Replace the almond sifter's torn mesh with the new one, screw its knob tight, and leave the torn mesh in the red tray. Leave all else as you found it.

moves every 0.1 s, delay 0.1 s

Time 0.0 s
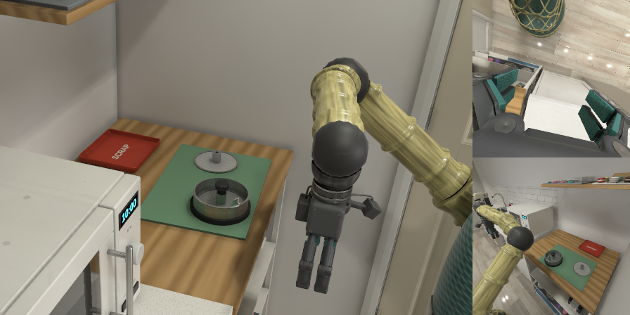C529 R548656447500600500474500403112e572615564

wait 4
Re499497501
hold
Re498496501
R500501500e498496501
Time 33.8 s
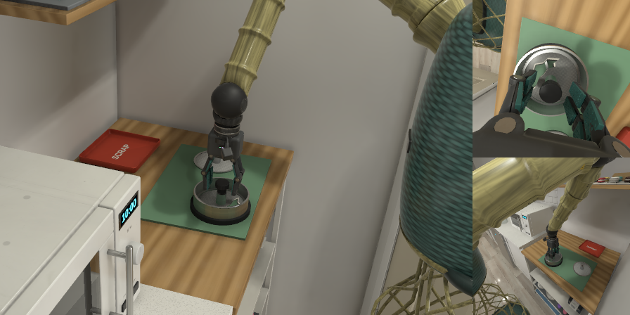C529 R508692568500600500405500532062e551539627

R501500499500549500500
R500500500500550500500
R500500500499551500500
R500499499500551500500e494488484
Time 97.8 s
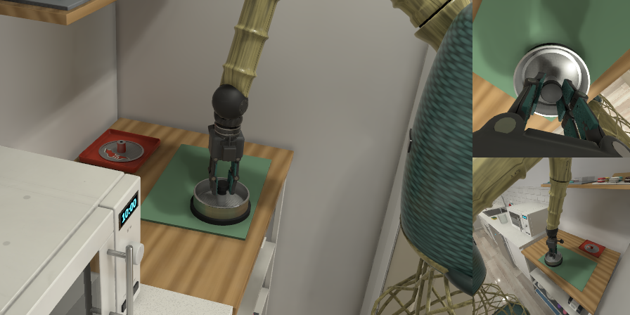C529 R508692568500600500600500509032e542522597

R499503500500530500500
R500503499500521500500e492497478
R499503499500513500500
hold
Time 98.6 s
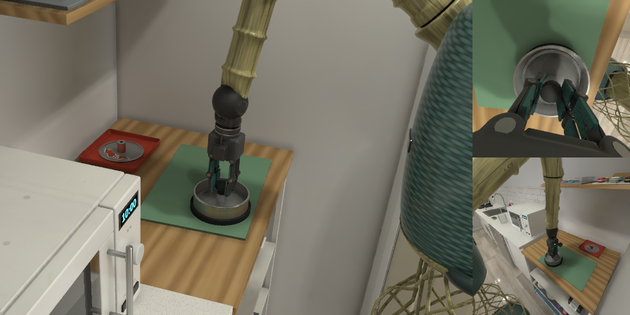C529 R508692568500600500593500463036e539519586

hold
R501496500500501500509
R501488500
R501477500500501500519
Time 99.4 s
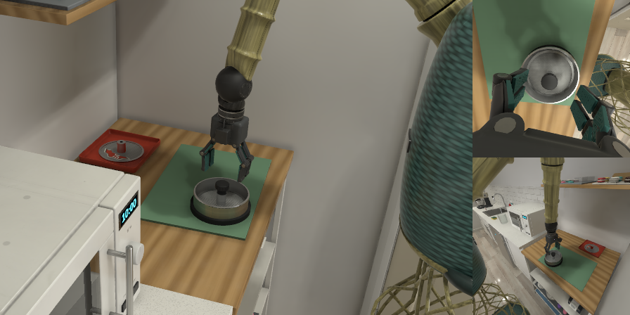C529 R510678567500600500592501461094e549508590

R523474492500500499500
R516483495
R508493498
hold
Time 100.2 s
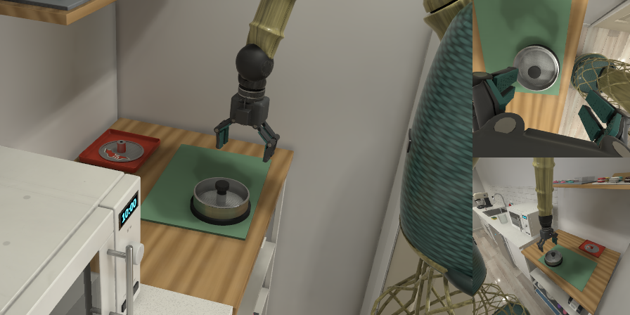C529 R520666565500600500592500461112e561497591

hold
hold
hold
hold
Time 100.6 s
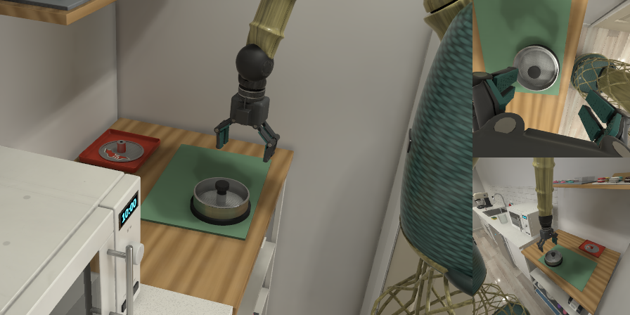C529 R520666565500600500592500461112e561497591

hold
hold
hold
hold
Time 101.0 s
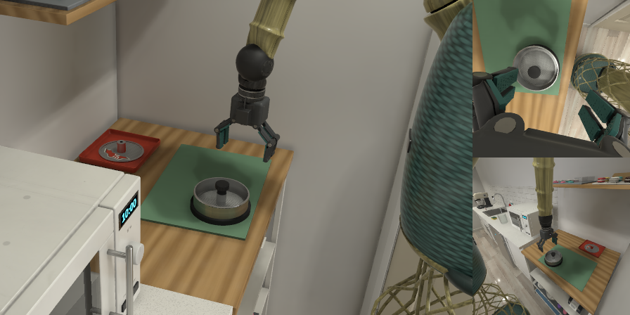C529 R520666565500600500592500461112e561497591

done
